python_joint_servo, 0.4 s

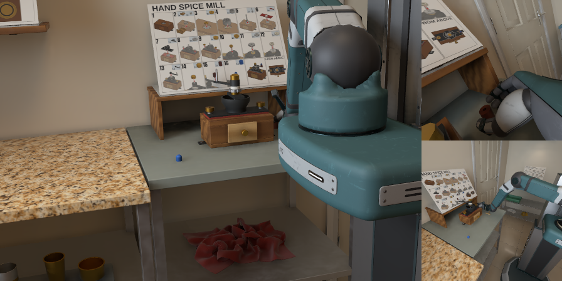R joints 106 71 80 -45 73, -117 -739 870, 35 -85 -40, -91 -40 5, 33, tips 16 23 124, 21 71 126, 4 71 125. Torso joints 672. Base. Camera 468 748 1273, -23 -93 -28, -97 25 -5
arm.servo_j([1.854, 1.245, 1.404, -0.787, 1.276])
arm.gripper.move(0.033)
arm.move_thumb(0.016, 0.023, 0.124)
arm.move_index(0.021, 0.071, 0.126)
arm.move_middle(0.004, 0.071, 0.125)
torso.move(0.672)
base.move(0.000, 0.000, 0.000)

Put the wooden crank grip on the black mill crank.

arm.servo_j([1.850, 1.276, 1.357, -0.771, 1.276])
arm.move_thumb(0.016, 0.022, 0.124)
